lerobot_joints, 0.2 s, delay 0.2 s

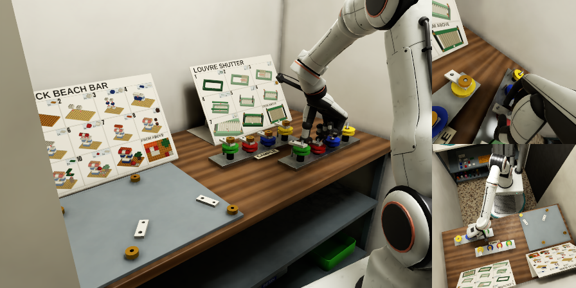R joints 20 23 99 -50 55 70, 613 -284 865, 1 13 -99, 15 -98 -12, 13, tips 24 42 154, 24 91 157, 9 62 104, -14 58 91, -31 56 81. Torso joints 427. Base. Camera -155 471 1330, 81 -41 -41, -45 -89 -1
{"j1.pos": 20.3, "j2.pos": 23.2, "j3.pos": 99.1, "j4.pos": -50.2, "j5.pos": 54.8, "j6.pos": 69.6, "grip.pos": 10, "thumb_x.pos": 24.2, "thumb_y.pos": 41.8, "thumb_z.pos": 154.4, "index_x.pos": 24.4, "index_y.pos": 90.9, "index_z.pos": 157.1, "middle_x.pos": 9.3, "middle_y.pos": 61.9, "middle_z.pos": 104.0, "ring_x.pos": -14.3, "ring_y.pos": 58.2, "ring_z.pos": 90.6, "little_x.pos": -30.7, "little_y.pos": 56.3, "little_z.pos": 81.2, "t1.pos": 427.4, "forward.pos": 0.0, "left.pos": 0.0, "turn_left.pos": 0.0}

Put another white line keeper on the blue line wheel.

{"j1.pos": 20.3, "j2.pos": 22.9, "j3.pos": 98.9, "j4.pos": -50.1, "j5.pos": 55.4, "j6.pos": 68.9, "grip.pos": 9, "thumb_x.pos": 24.2, "thumb_y.pos": 41.8, "thumb_z.pos": 154.2, "index_x.pos": 24.3, "index_y.pos": 90.7, "index_z.pos": 157.0, "middle_x.pos": 8.3, "middle_y.pos": 61.6, "middle_z.pos": 105.1, "ring_x.pos": -14.4, "ring_y.pos": 57.7, "ring_z.pos": 92.9, "little_x.pos": -29.6, "little_y.pos": 56.0, "little_z.pos": 84.0, "t1.pos": 427.4, "forward.pos": -0.1, "left.pos": -0.2, "turn_left.pos": 0.0}
